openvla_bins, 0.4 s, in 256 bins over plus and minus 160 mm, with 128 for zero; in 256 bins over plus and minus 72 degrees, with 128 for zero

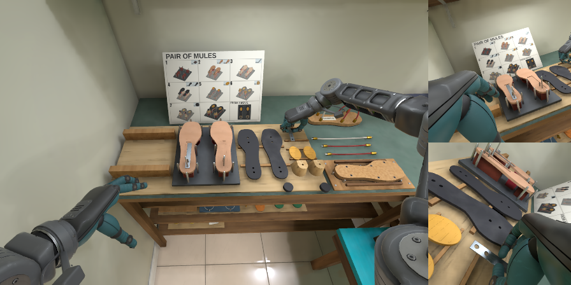R 320 -44 831, -3 64 77, -100 1 -5, 4, tips 18 32 107, 18 59 109, 6 44 65, -10 41 58. L -166 149 416, 37 44 82, 2 87 -49, 96, tips 15 12 123, 21 -106 124, 4 -106 125, -13 -107 122. Head -46 50. Camera 1521, 0 -64 -77

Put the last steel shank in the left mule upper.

92 131 101 128 128 128 1 128 128 128 128 128 128 128 128 128 128 128 128 128 128 128 128 128 128 255 128 128 128 128 128 128 128 128 128 128 128 128 128 128
